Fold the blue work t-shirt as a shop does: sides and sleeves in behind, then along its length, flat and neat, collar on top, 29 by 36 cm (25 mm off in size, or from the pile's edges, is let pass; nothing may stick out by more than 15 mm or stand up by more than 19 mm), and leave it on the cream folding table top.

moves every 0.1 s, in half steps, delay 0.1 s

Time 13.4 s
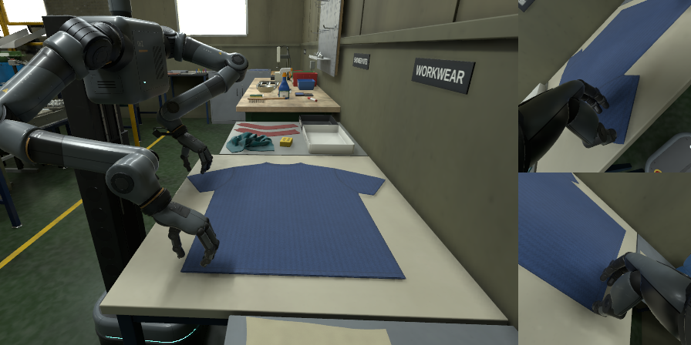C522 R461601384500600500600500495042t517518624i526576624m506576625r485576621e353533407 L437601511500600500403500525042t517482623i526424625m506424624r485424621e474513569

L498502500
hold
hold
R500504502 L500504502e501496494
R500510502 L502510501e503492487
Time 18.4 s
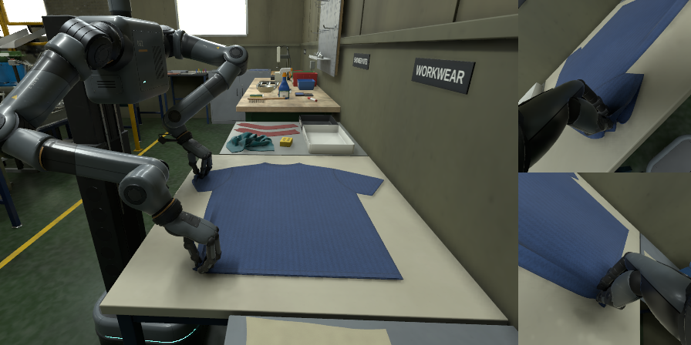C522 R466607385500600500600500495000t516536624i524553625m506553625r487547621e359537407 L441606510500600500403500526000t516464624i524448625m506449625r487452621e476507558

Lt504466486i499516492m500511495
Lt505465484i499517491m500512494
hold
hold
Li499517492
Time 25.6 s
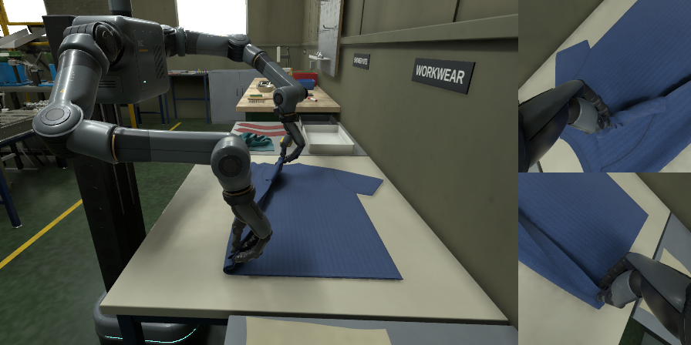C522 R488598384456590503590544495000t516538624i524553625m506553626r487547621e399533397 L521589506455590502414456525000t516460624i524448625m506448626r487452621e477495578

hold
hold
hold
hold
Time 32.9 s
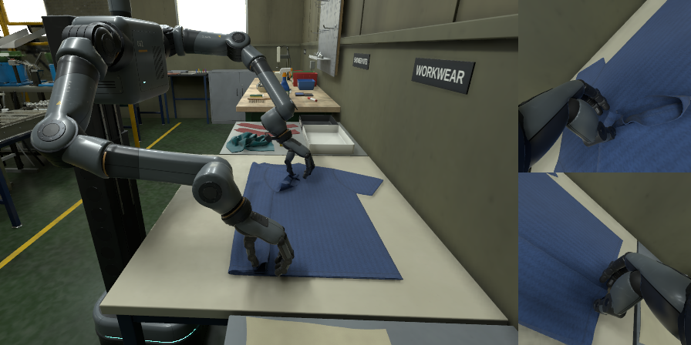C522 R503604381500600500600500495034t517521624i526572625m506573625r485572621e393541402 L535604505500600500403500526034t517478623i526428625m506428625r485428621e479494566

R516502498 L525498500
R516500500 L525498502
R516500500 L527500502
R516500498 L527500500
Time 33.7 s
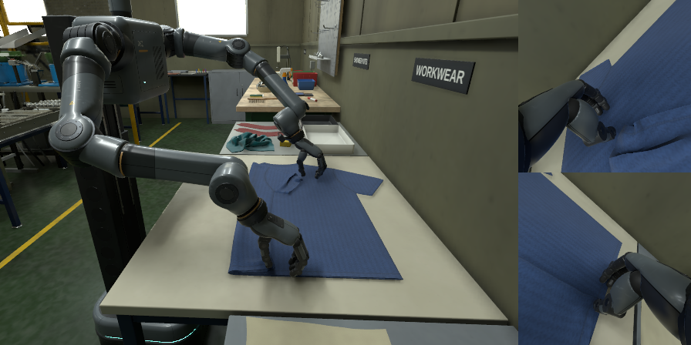C522 R511605380500600500600500495034t517521624i526572625m506573625r485572621e401541403 L546604505500600500403500526034t517478623i526428625m506428625r485428621e478500564

R516500498 L524500498
R518496500 L524498498
R527486500 L531486499500494500500
R535476500 L535476500500488500500
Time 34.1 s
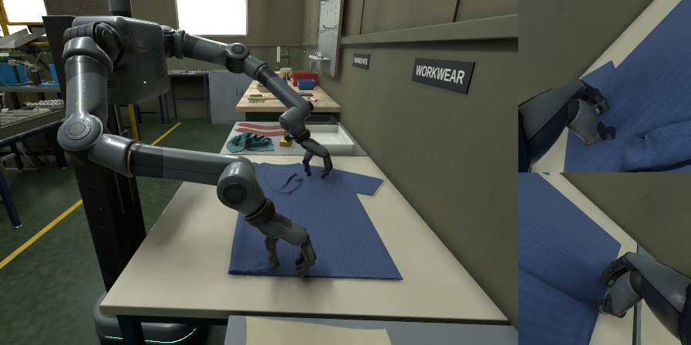C522 R515604380500600500600500495034t517521624i526572625m506573625r485572621e405541404 L552604504500600500403500525034t517478623i526428625m506428625r485428621e477504563

R539470501 L536470497500486498500
R537470501 L533470500500488498500
R523480501 L520480499500492500500
hold
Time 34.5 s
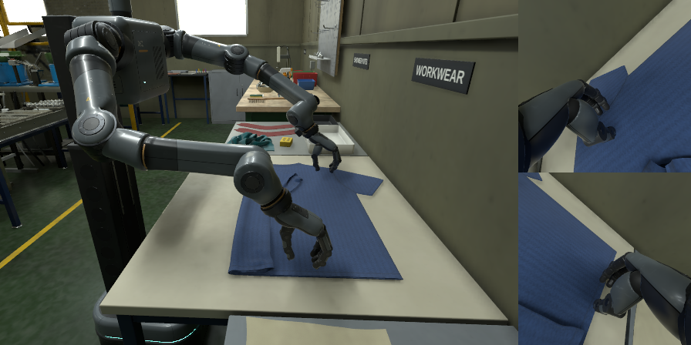C522 R523598380500600500600500495034t517521624i526572625m506573625r485572621e413538404 L559598504500600500401500516034t517478623i526428625m506428625r485428621e476505559

hold
hold
L484498502500502498500
L467496502500506498500
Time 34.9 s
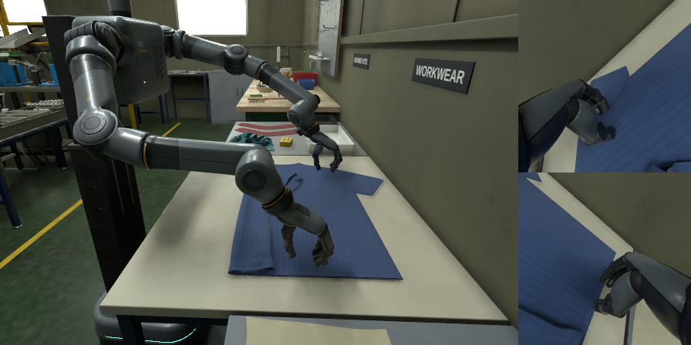C522 R523598380500600500600500495034t517521624i526572625m506573625r485572621e414538404 L559598504500600500401500515034t517478623i526428625m506428625r485428621e476506558

L456496504500506498500
L448496506500506498500
L444494505500508498500
L441496504500510500500e503452514
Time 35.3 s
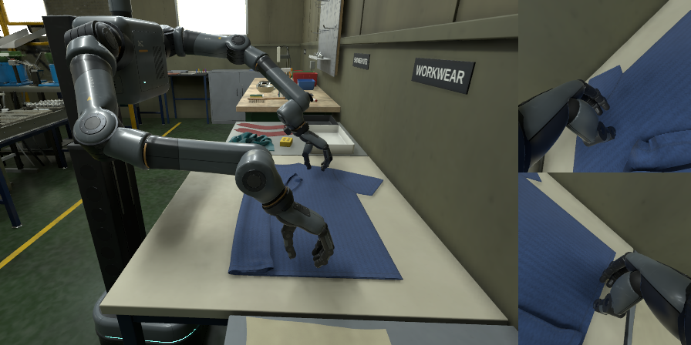C522 R523598380500600500600500495034t517521624i526572625m506573625r485572621e414538404 L549597505502600499402503520034t517478623i526428625m506428625r485428621e478496564

L439498504500510500500
L442500506500510498500
L444504507500510498500
L448506504500510498500
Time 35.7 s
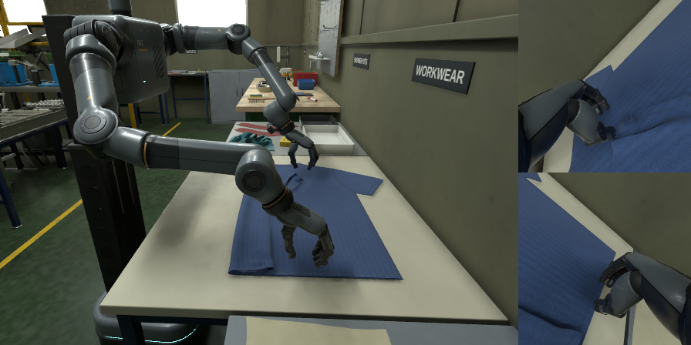C522 R523598380500600500600500495034t517521624i526572625m506573625r485572621e414538404 L536596506504600498404505528034t517478623i526428625m506428625r485428621e479487567

L456510504500510498500
L462514503500510498500
L468518504501510498500
L474520502501508498500
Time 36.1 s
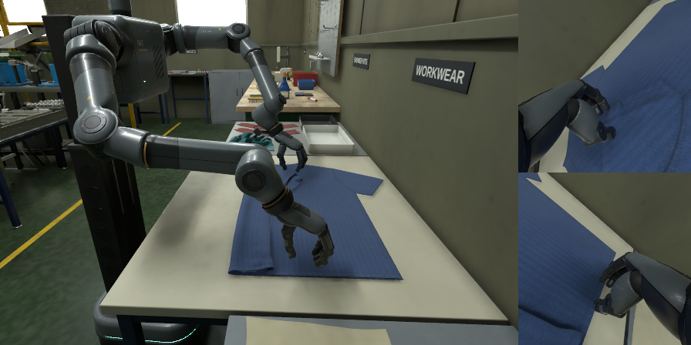C522 R523598380500600500600500495034t517521624i526572625m506573625r485572621e414538404 L527599507506600497407507535034t517478623i526428625m506428625r485428621e478486572

L482522502500506500500
L488524501
L492524502
L494522501
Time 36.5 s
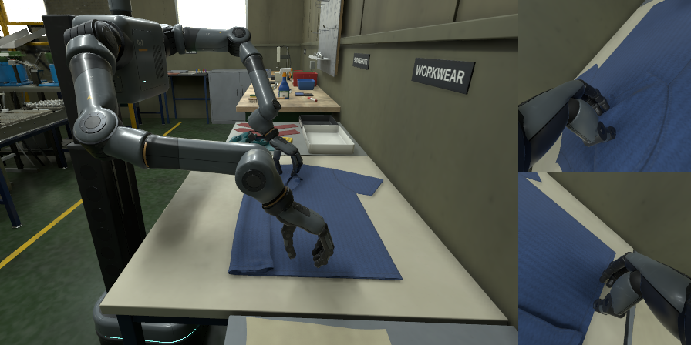C522 R523598380500600500600500495034t517521624i526572625m506573625r485572621e414538404 L523604507506600497408507539034t517478623i526428625m506428625r485428621e478489573

L498512500
hold
hold
Lt500501501
Li501492500m500492500r499492500
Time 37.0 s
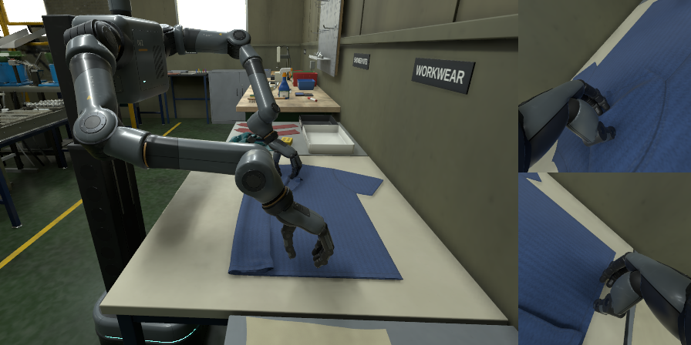C522 R523598380500600500600500495034t517521624i526572625m506573625r485572621e414538404 L523606507506600497408507539034t517478623i526428625m506428625r485428621e478491573

Li501487501m500489502r499488501
Li501487501m500487502r499488501
Li501487500m500487501r499488500
Li501487499m500487501r499487500
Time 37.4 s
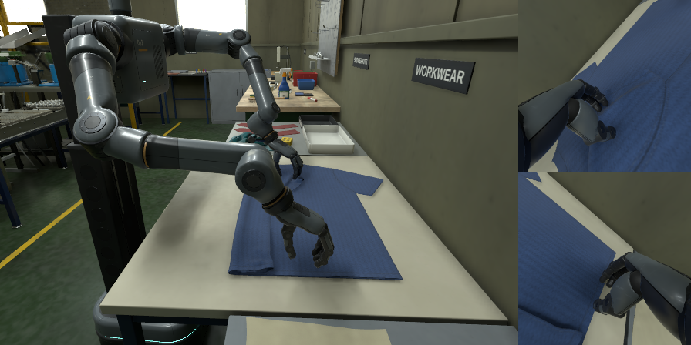C522 R523598380500600500600500495034t517521624i526572625m506573625r485572621e414538404 L523606507506600497408507539046t517478624i527415626m506416627r484416622e478491572

Li501487498m500487500r499487499
Li501491499m500487499r499487498
Li501494499m500487498r499487497
Li500495499m500487498
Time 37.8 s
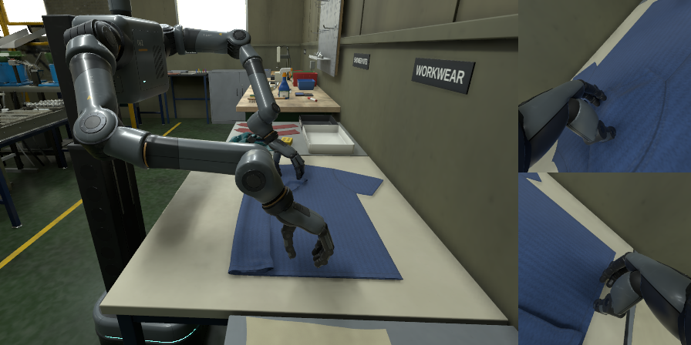C522 R523598380500600500600500495034t517521624i526572625m506573625r485572621e414538404 L523606507506600497408507539062t517478624i528400624m506399626r483399621e478491572

Li500495499m500488497r499494499
Lr500496500
Li500497500r500496500
Li500497499r500496500
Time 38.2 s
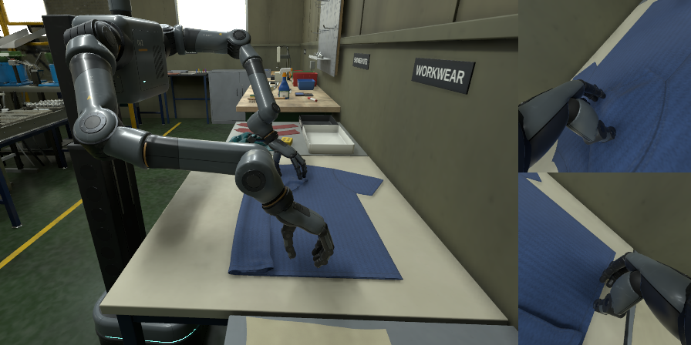C522 R523598380500600500600500495034t517521624i526572625m506573625r485572621e414538404 L523606507506600497408507539072t517478624i529394623m506385623r482390619e478491572

R500500502t500498500i500502500m500502500r500503500 L500500500t500502500i499509502m500510502r501507502
R500496510t500497500i500503500 L500488502500496500500i498515502m500516502r501514502
R499494521m500502500 L503476503500490500500i498517502m500518501r501516501
R497492530 L506466507500486500500i499512500m500512500r501512500
R495492532 L509464512500484502500i499511500m500511500r501512500
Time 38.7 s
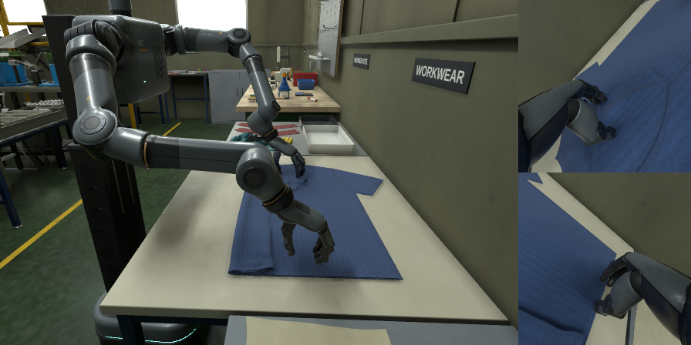C522 R523597382500600500600500495039t517519624i526575625m506575625r485575621e413538405 L523603508506600498407507536059t517480624i528408625m506400625r483401621e478490573

R494490536 L512466518499482502500i499510500m500512500r501512500
R495488540 L516470525499480504500i499511500m500512500r501512500
R496488542 L524474533501480504500i500505500m500512500r501512500
R496488544 L528480541500480502500i500505500m500511500r500505500
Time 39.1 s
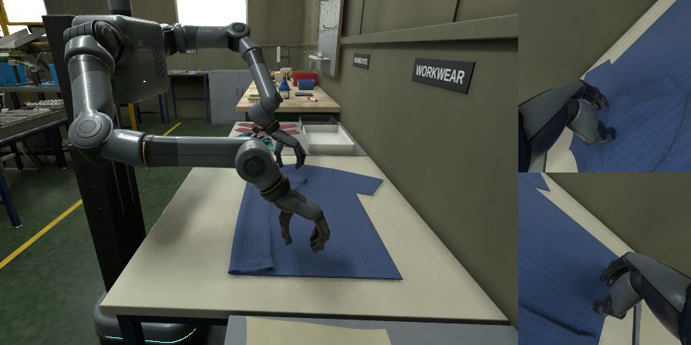C522 R522595390500600500600500495040t517519624i526575625m506575625r485575621e410540405 L526596512505600498403505522046t517480624i526421625m506415625r484416621e478484576

R497488546 L532482546500478502500t501490498i500506499m500502499r501506500
R495488547 L534486547501478504500t500501500i500502500m500502500r500502500
R496488544 L535488551501478504500t500502500m500502500r500503500
R496488544 L535492551500478502500
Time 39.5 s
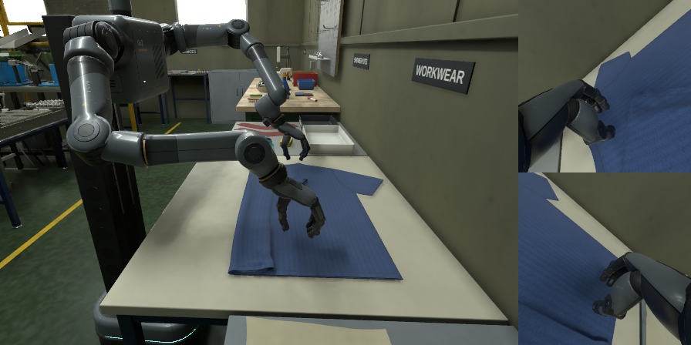C522 R521592400500600500600500495040t517519624i526575625m506575625r485575621e408542406 L533592521503600499400503506034t517475623i526428624m506422624r485424621e477482579

R496488542 L535492551500480502500
R495490540 L532490546500482502500t500501500
R497490538 L528490541500486502500
R498490533 L525490537
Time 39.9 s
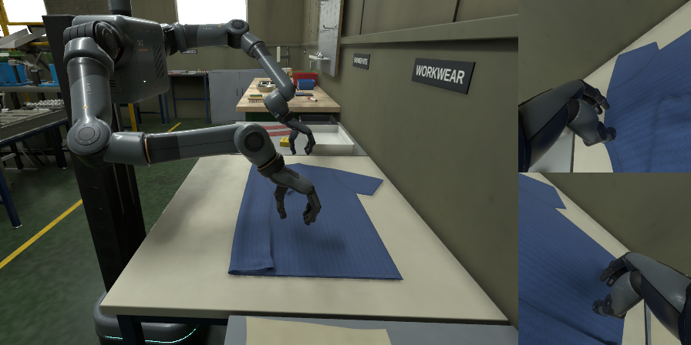C522 R520590409500600500600500495040t517519624i526575625m506575625r485575621e407544408 L540590532501600500400501491038t517480624i526426625m506426625r485425621e476482583

R497492530 L520488530500498500500
R498494525 L514490523
R497496515 L509494512
R499498504 L503498503
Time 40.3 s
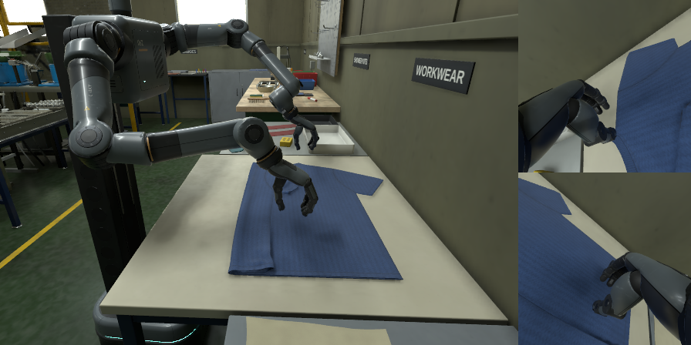C522 R520588416500600500600500495040t517519624i526575625m506575625r485575621e406545409 L545588539500600500401500487038t517480624i526426625m506426625r485426621e475481586

hold
hold
hold
B500500494
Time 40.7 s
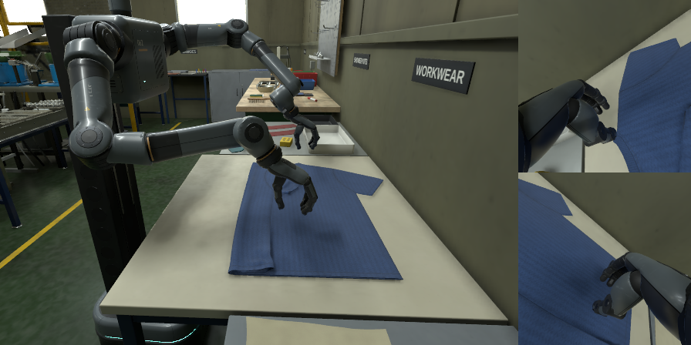C522 R520588416500600500600500495040t517519624i526575625m506575625r485575621e406545409 L545588539500600500401500488038t517480624i526426625m506426625r485426621e475481586

B500500484
B500500471
R499500494 L499498496 B500500460
L499498494e502496491 B500500450
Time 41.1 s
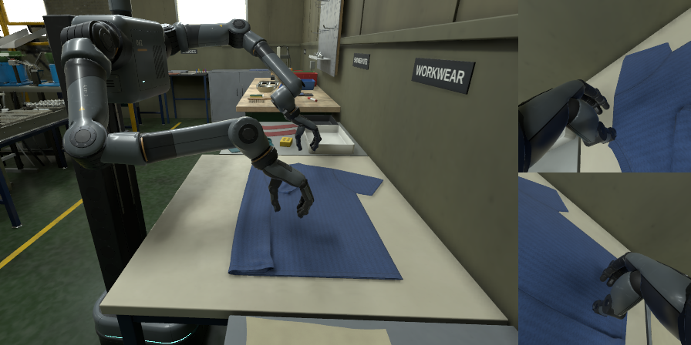C522 R516588411500600500600500491040t517519624i526575625m506575625r485575621e402545408 L546588533500600500400500492038t517480624i526426625m506426625r485426621e478481582

R497500497e496498493 B500500442
B500500435
L500500500 B500500429
R498500500 B500500425
